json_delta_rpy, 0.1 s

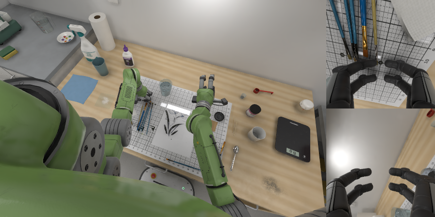R 581 -25 1032, 99 1 -17, -15 -35 -93, 34, tips 18 -25 130, 18 25 130, -18 25 130, -18 -25 130. L 519 318 787, 16 -5 -99, -16 98 -8, 15, tips 18 15 130, 18 -16 131, -18 -16 131, -18 15 130. Camera 93 23 1597, 44 16 -88, 35 -94 0

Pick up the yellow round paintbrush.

{"left": {"position": {"x": -3.9, "y": 5.4, "z": 0.0}, "rotation": {"roll": 0.1, "pitch": -0.2, "yaw": 2.1}}}
